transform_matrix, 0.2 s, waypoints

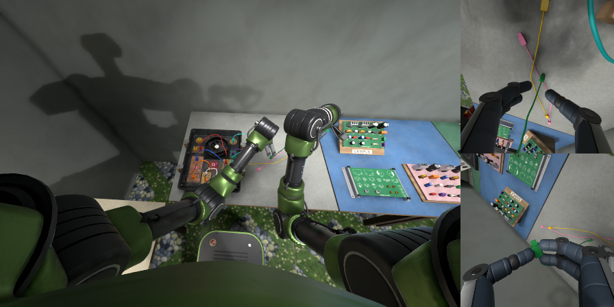R 513 -320 338, 35 -47 -81, -48 66 -58, 5, tips 0 -12 128, 12 11 130, -12 10 130. L 562 -166 106, -6 -34 -94, 96 22 -14, 28, tips 0 21 145, 12 -17 147, -12 -31 146. Base. Camera 102 3 802, 52 3 -85, 6 -100 0
right matrix: -0.807 -0.478 0.348 0.513 -0.591 0.659 -0.466 -0.320 -0.007 -0.582 -0.813 0.338; gripper: 0.005; thumb: 0.000 -0.012 0.128; index: 0.012 0.011 0.130; middle: -0.012 0.010 0.130
left matrix: -0.256 0.965 -0.058 0.562 0.915 0.223 -0.336 -0.166 -0.312 -0.139 -0.940 0.106; gripper: 0.028; thumb: 0.000 0.021 0.145; index: 0.012 -0.017 0.147; middle: -0.012 -0.031 0.146
base: 0.000 0.000 0.000

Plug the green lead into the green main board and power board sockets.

right matrix: -0.807 -0.477 0.349 0.513 -0.591 0.659 -0.465 -0.320 -0.008 -0.582 -0.813 0.338; gripper: 0.000; thumb: 0.000 -0.006 0.125; index: 0.012 0.006 0.128; middle: -0.012 0.006 0.128
left matrix: -0.314 0.949 -0.018 0.567 0.893 0.289 -0.346 -0.174 -0.323 -0.125 -0.938 0.077; thumb: 0.000 0.022 0.145; index: 0.012 -0.016 0.146; middle: -0.012 -0.030 0.146
